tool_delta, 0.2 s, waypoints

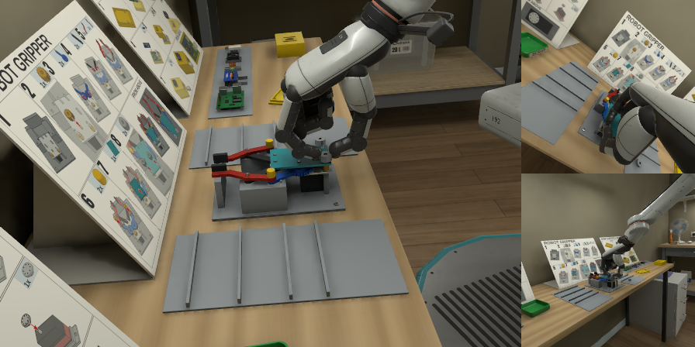R 58 392 713, -4 100 0, -100 -4 -3, 2, tips 22 49 154, 26 81 156, 9 64 90, -15 61 80, -31 59 72. Camera 1255, -4 50 87, 100 9 0

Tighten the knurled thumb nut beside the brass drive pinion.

R499500501500499519498t505518491i503484491m500499500r500500500l501500500
